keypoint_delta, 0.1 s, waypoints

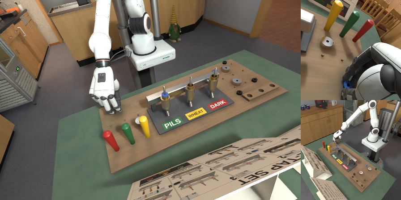R -231 485 468, 0 100 0, -5 0 -100, 16, tips 21 45 177, 34 82 178, 9 84 178, -14 58 85, -30 57 77. Base. Camera 518, -10 70 71, 99 14 0

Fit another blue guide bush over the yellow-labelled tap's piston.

R504477501499500482500499511t501508498i499496499m500498500r500502498l501500500 B500501500
